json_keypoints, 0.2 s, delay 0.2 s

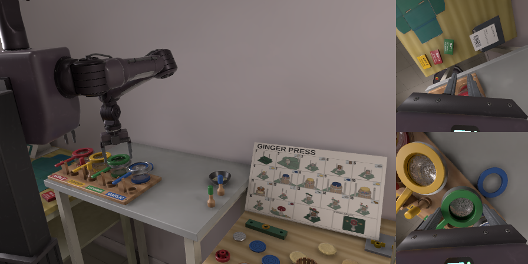R 371 -87 95, 0 -1 -100, 54 -84 1, 96. L 502 245 112, 0 0 -100, 68 -74 0, 24. Base. Camera -748 -776 636, 91 26 -33, 25 -97 -7
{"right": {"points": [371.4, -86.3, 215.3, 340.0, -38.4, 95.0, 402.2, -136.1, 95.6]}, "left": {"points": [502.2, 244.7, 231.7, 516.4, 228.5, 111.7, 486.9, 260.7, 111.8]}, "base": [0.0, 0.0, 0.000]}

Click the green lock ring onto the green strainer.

{"right": {"points": [371.0, -85.9, 204.0, 342.9, -43.0, 83.7, 398.7, -130.7, 84.3]}, "left": {"points": [502.5, 244.9, 232.1, 516.7, 228.5, 112.0, 487.2, 260.8, 112.1]}, "base": [0.1, 0.0, 0.000]}
